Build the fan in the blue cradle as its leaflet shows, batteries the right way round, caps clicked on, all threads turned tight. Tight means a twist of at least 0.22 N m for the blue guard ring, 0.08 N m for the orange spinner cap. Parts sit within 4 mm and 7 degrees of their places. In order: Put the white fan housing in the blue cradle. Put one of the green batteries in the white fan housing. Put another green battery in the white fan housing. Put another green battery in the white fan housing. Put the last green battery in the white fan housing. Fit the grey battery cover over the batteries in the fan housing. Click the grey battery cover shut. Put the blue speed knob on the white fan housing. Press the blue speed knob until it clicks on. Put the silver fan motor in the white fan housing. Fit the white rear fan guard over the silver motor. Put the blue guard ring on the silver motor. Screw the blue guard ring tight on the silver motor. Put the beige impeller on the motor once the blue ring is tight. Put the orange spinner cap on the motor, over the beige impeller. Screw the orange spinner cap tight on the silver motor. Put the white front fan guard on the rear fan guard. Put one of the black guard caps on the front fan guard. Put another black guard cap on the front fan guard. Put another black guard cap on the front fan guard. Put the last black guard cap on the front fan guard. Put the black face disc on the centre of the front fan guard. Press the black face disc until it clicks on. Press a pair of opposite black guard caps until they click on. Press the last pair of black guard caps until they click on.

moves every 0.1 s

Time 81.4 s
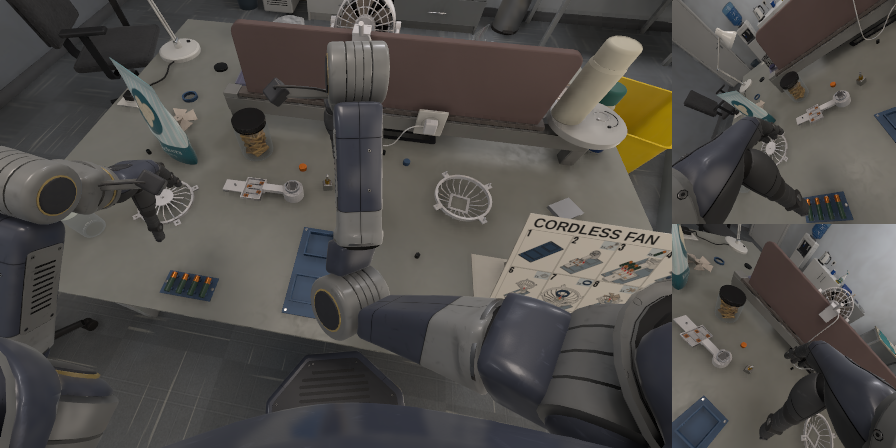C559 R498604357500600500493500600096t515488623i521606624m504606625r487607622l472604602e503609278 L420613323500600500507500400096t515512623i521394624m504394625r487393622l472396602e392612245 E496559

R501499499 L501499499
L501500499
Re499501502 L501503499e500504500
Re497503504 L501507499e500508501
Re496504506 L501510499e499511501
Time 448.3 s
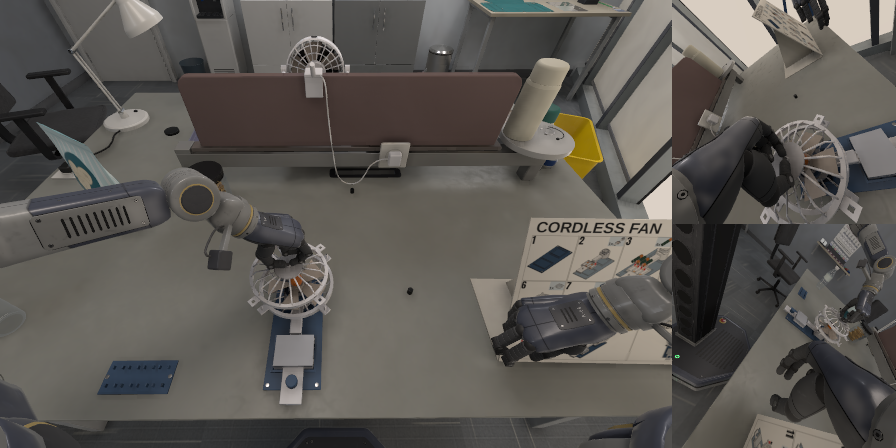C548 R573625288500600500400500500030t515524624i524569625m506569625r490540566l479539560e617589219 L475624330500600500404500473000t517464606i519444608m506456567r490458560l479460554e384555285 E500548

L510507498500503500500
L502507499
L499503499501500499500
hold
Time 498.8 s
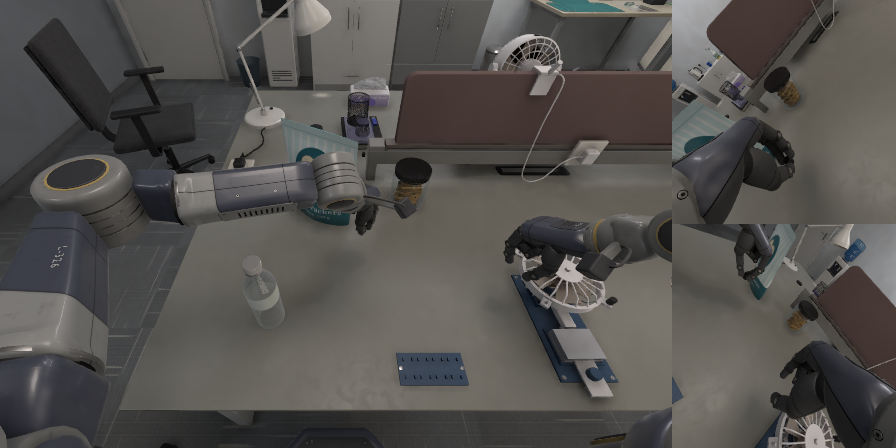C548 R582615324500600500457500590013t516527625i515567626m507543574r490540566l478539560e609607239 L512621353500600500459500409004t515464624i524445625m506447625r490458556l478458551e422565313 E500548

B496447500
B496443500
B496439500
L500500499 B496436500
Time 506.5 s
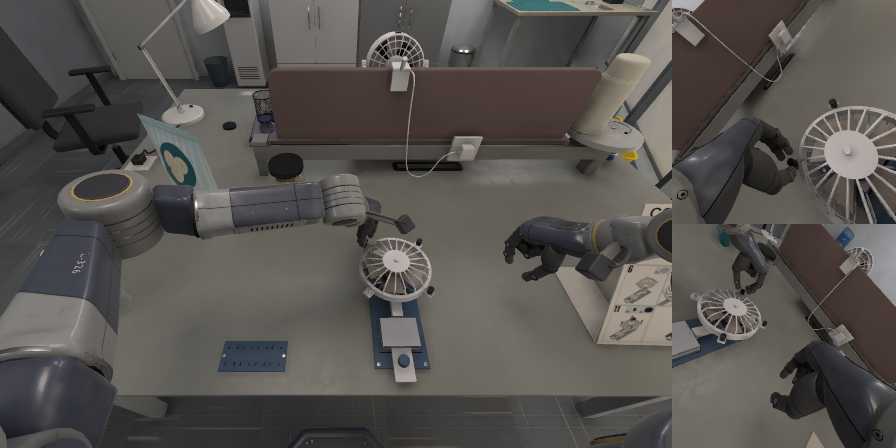C548 R582615324500600500457500590013t516527625i515567626m507543574r490540566l478539560e611607239 L514631355500600500459500409019t515471624i523437626m506437625r490458557l478459552e426570313 E500548

L500477499i500495500r500501504l501502506
L500484499r500501503l501501503
Lr500500502
Ll500500502
Lr500500502
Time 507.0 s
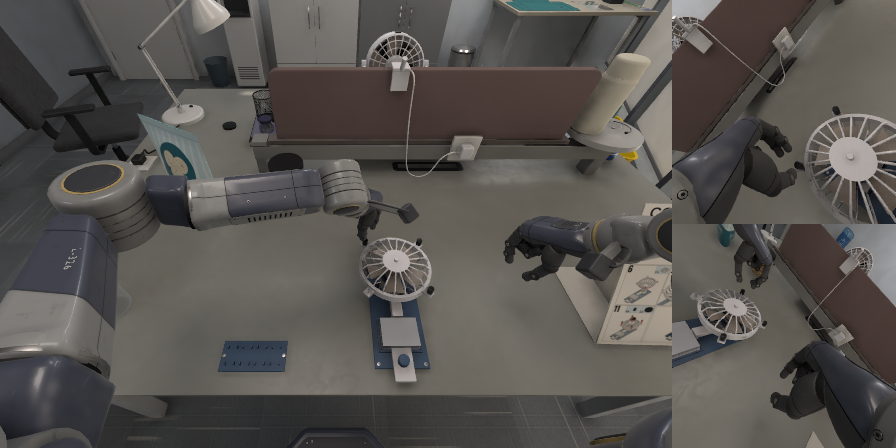C548 R582615324500600500457500590013t516527625i515567626m507543574r490540566l478539560e611607239 L514625355500600500459500409025t515473624i523434625m506433625r490459562l478461557e426567313 E500548

Lr500500502
Rt499496501i500505501m499501505 Lr500500502l500500502
Rt499484502i500518502m498506523 Lr500500502
Rt499471500i506530500m497528544 Ll501500501
Rt500467498i507528498m500552545
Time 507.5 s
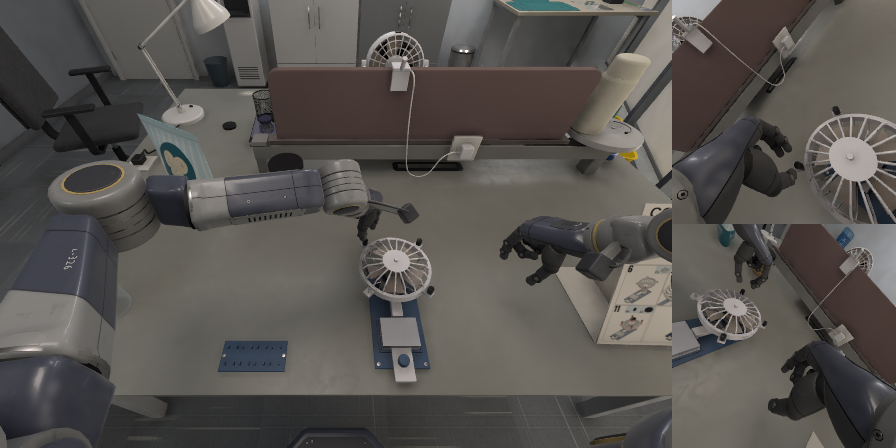C548 R582615324500600500457500590038t514513627i517585628m505548598r490540566l478539560e611607239 L514625355500600500459500409025t515473624i523434625m506433625r490459565l478461559e426567313 E500548

Rt501475496i506521496m502552528 Lr500501501
Ri504511497m501538508
Rm501518500
hold
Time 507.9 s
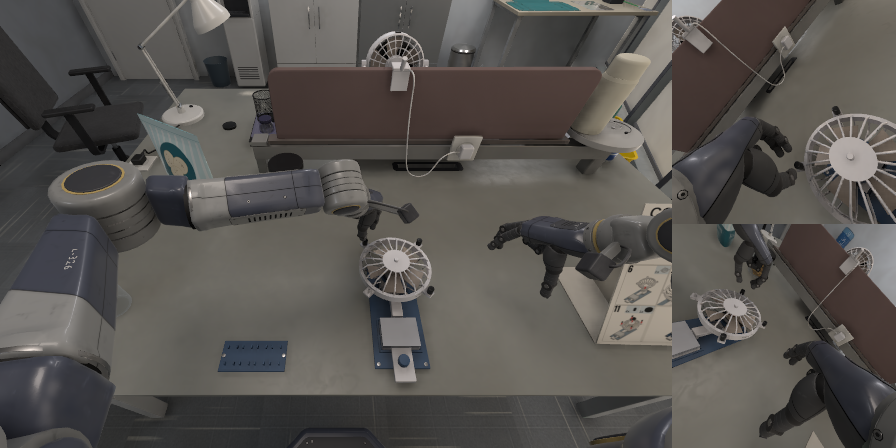C548 R582615324500600500457500590096t516489623i523605624m506603626r490540566l478539560e611607239 L514625355500600500459500409025t515473624i523434625m506433625r490460566l479461559e426567313 E500548

Rt500501501i501499501m500499500
R491498490500492500500t500514502i500486502m500489500 L489495493500503500500
R477496475500478500500t500518501i500484501m500488500 L474490483500508500500
R468496465500470500500t500514501m500488500 L463487475500511500500e456492484
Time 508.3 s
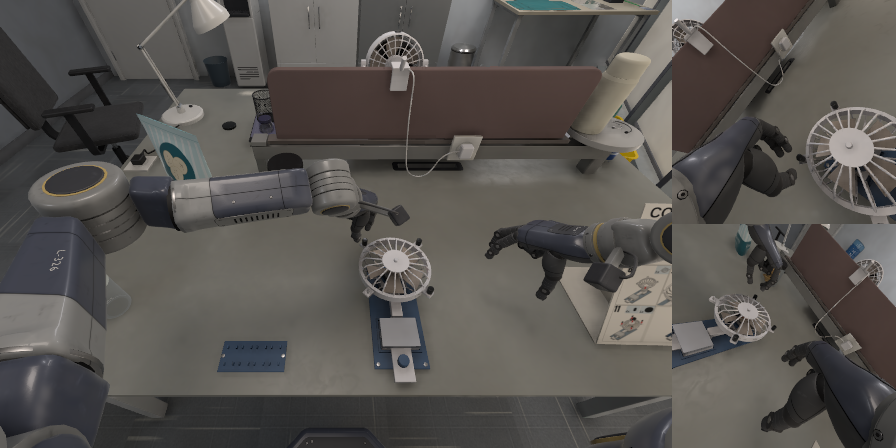C548 R577615319500600500444500583080t516500625i523593626m506596625r490540566l478539560e610608238 L509624351500600500454500411025t515473624i523434625m506433625r490460566l479461559e419566311 E500548

R466498463500468500500t499510500i500491500m500488500 L459489471500512500500e453492479
R466503463500467500500t499514500i500488500m500488500 L459491470500513500500e451494473
R467509464500467500500t500513500i500488500m500488500 L459492471499514500500e454496469
R470511467500470500500t500511500i500489500m500488500 L458491471499514500500e455495464
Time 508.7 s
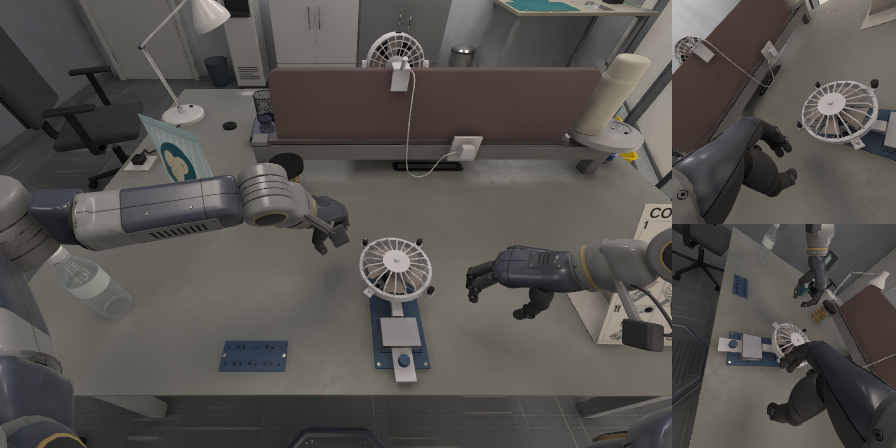C548 R564616303501600501412500547051t515515625i523580626m506582625r490540566l478539560e608610236 L492619339500600500438500421025t515473624i523434625m506433625r490460566l479461559e399564300 E500548

R475510472499475501500t500509500i500488500m500488500 L458492470500513500500e457496458
R481507479499482501500t500499500i500499500m500499500 L458492471500513500500e462496455
R487505485500488500500t501505499i500496499m500497499r500500498l500500498 L459494471499513500500
R493503491500493500500t500504500i500497500m500496500r499500500l501500500 L459497471499514500500
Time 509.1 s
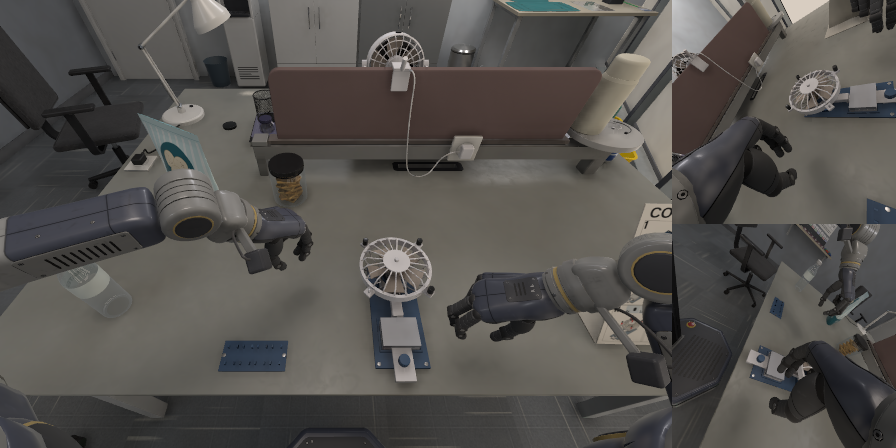C548 R555620294500600501402500520038t515520625i524573625m506574625r490540566l478539559e606613235 L474616327500600500424500435025t515473624i523434625m506433625r490460566l479461559e381562280 E500548

Rt500505499m500496499l501500500 L458500471499514500500
Rt500502500m500497500r500500501l500500501 L458502471499513500500
Rt500503500 L458504470500513500500e486513443
Rt500506499i500497499m500497500r500500498l500500498 L458505470500514500500e491513443
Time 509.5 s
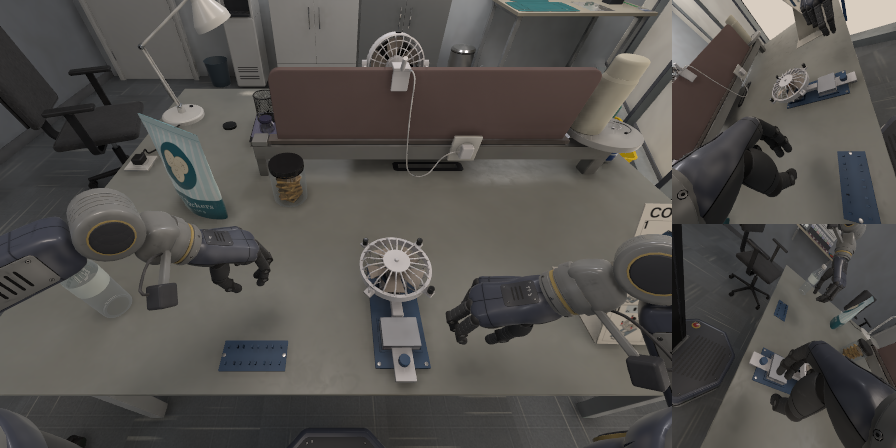C548 R555620293500600500401500517029t515525624i524568626m506570625r490540566l479539560e606613236 L458617316500600500414500449025t515473624i523434625m506433625r490460566l479461559e372568255 E500548

Rt500501500i500499500m500499500r500499500l501500500 L458504470499514500500e496513446
Rt500498500i500501500r500500501 L458504471499514500500e501512451
Ri500502500l500500501 L458505471499513501500e504511454
Ri500501500 L462504473499512501500e506508463
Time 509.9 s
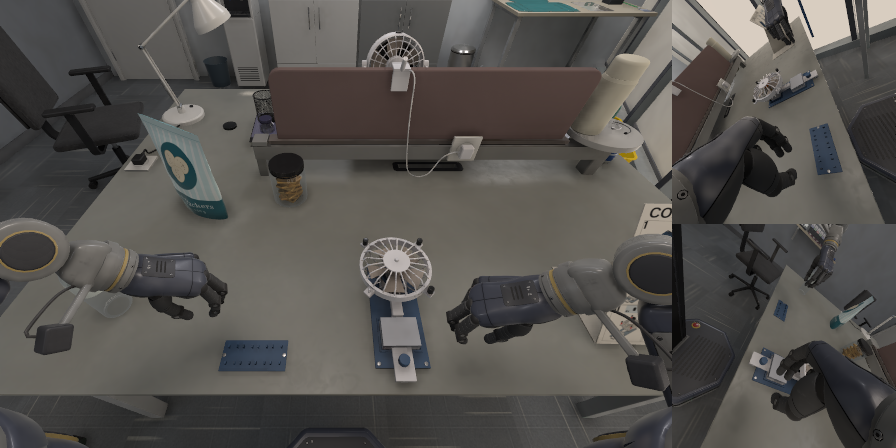C548 R555620294500600500402500517026t515527624i524568625m506568625r490540566l479539559e606613236 L440619303501600501405501468025t515473624i523434625m506433625r490460566l479461559e371574232 E500548

L468503477499511500500e506505472
L476502483499508500500e504501480
L484502489499505500500
L491501493499503500500
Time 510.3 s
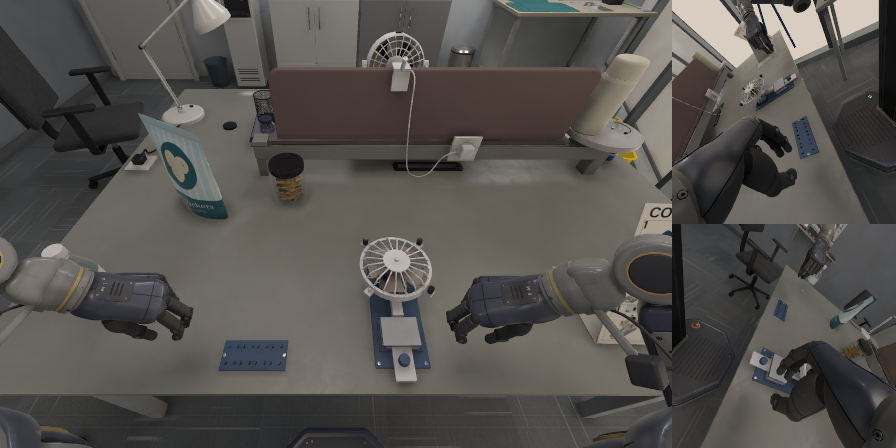C548 R555620294500600500402500517028t515525624i524568625m506568625r490540566l478539560e606613236 L427620294501600500402501481025t515473624i523434625m506433625r490460566l479461559e374575222 E500548

hold
L499500499500500501500
hold
hold
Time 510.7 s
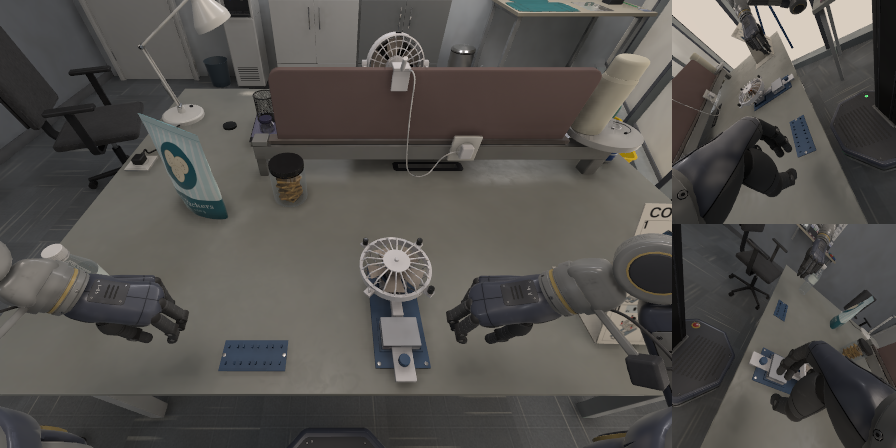C548 R555620294500600500402500517028t515525624i524568625m506568625r490540566l478539560e606613236 L426620294500600500402500482025t515473624i523434625m506433625r490460566l479461559e374575221 E500548

hold
hold
R501500499
L501500499
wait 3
L500499499 B499501500
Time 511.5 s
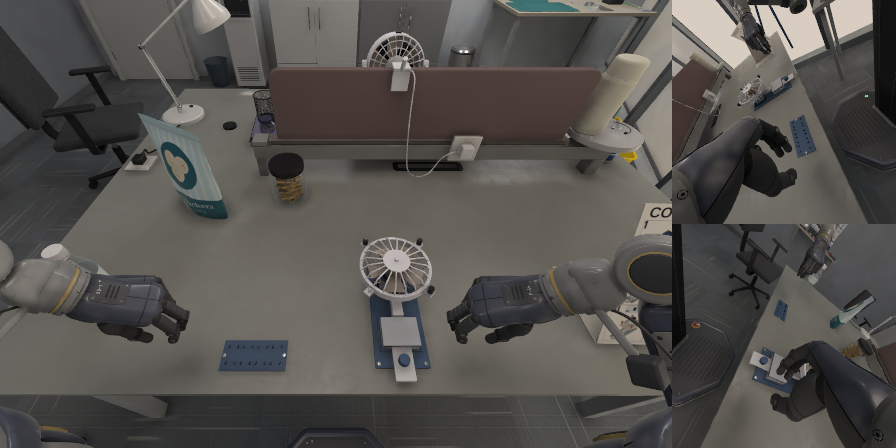C548 R555620294500600500402500517028t515525624i524568625m506568625r490540566l478539560e606613236 L426620294500600500402500482025t515473624i523434625m506433625r490460566l479461559e374575221 E500548

B496503500
B491506500
B486508500
B482511500
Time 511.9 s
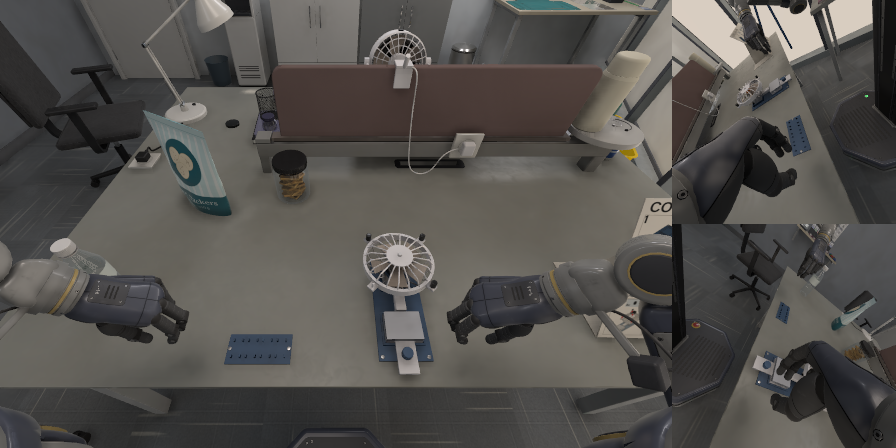C548 R555620293500600500402500517028t515525624i524568625m506568625r490540566l478539560e606613236 L426620293500600500402500482025t515473624i523434625m506433625r490460566l479461559e374575222 E500548

B478514500
B473517500
B469519500
B466522500
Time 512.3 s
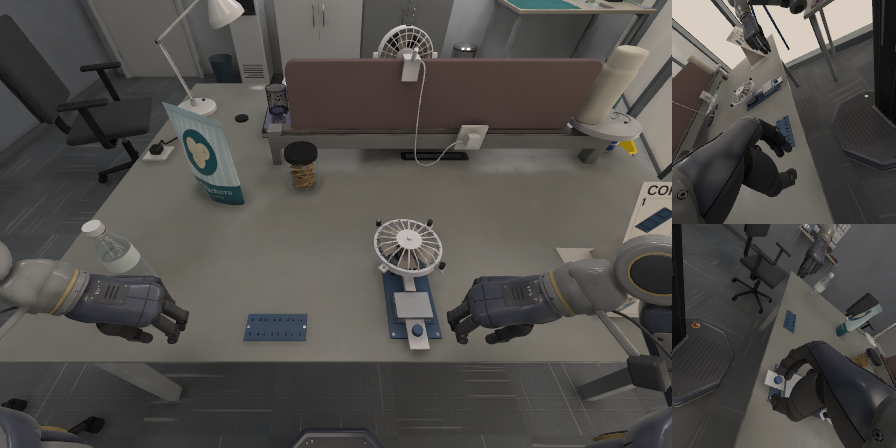C548 R555620293500600500402500517028t515525624i524568625m506568625r490540566l478539560e607613237 L426620293500600500402500482025t515473624i523434625m506433625r490460566l479461559e375575222 E500548

B463524501
B459526501
B455528500
B452530500
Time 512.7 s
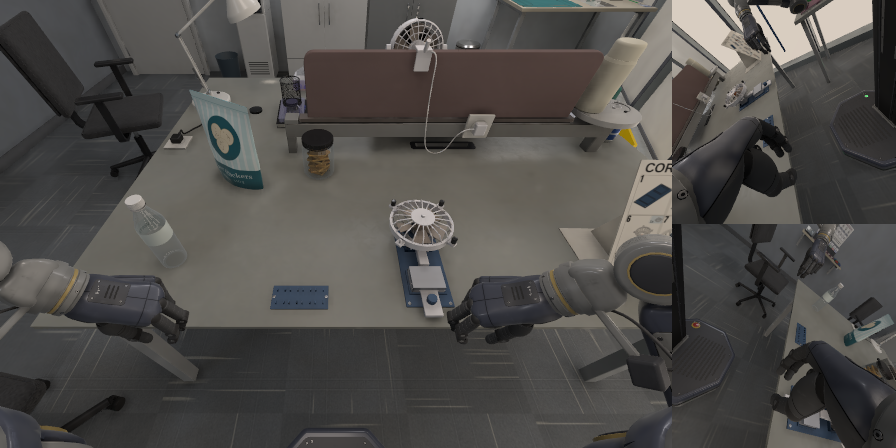C548 R555620293500600500402500517028t515525624i524568625m506568625r490540566l478539560e607613238 L426620293500600500402500482025t515473624i523434625m506433625r490460566l479461559e375575223 E500548

B449532500
B447533501
B445535501
B443536500
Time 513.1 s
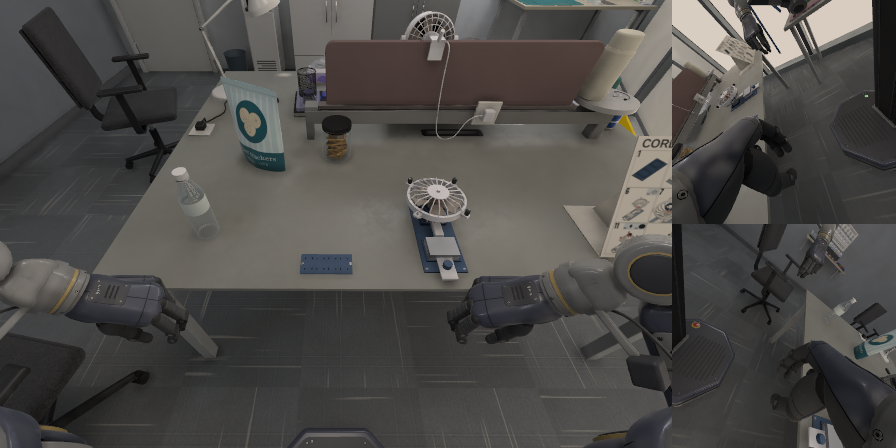C548 R555620294500600500402500517028t515525624i524568625m506568625r490540566l478539560e606613236 L426620293500600500402500482025t515473624i523434625m506433625r490460566l479461559e374575221 E500548

B441537500
B440538501
B439539501
B438539500
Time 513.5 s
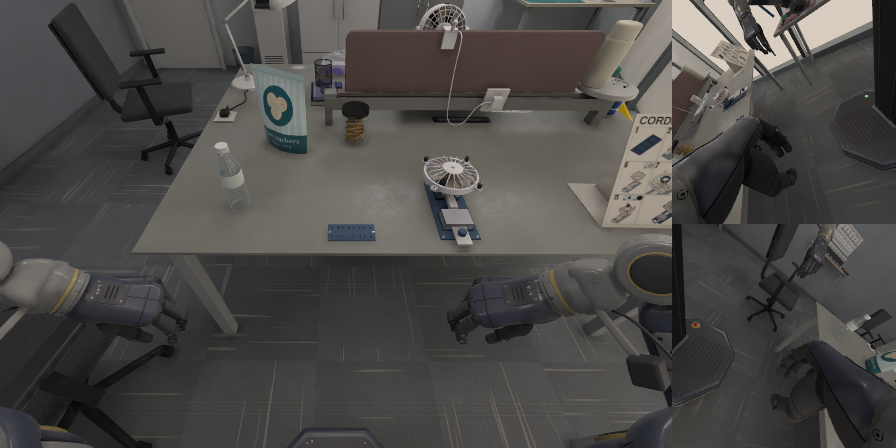C548 R555620294500600500402500517028t515525624i524568625m506568625r490540566l478539560e608613239 L426620294500600500402500482025t515473624i523434625m506433625r490460566l479461559e376575225 E500548

B437539500
B437539500
B438539501
B438539501
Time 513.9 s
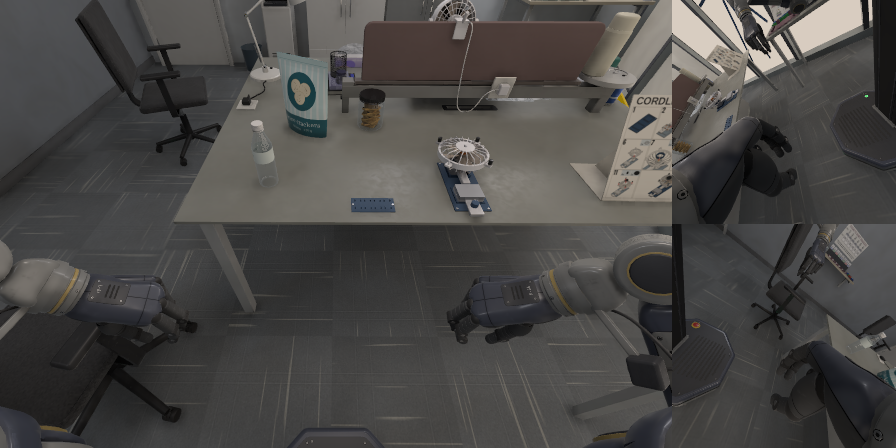C548 R555620294500600500402500517028t515525624i524568625m506568625r490540566l478539560e608613239 L426620294500600500402500482025t515473624i523434625m506433625r490460566l479461559e376575225 E500548

B439539500
B440538500
B442537500
B444535501
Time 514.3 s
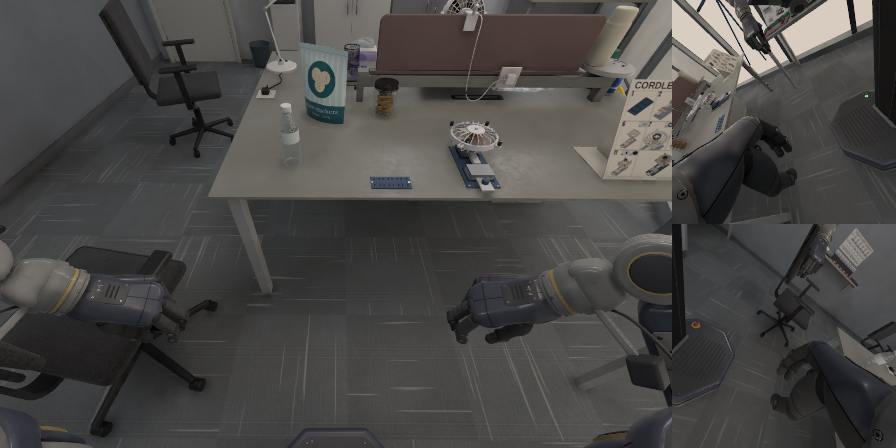C548 R555620294500600500402500517028t515525624i524568625m506568625r490540566l478539560e608613239 L426620294500600500402500482025t515473624i523434625m506433625r490460566l479461559e376575225 E500548

B446534501
B448533500
B450531500
B453529500
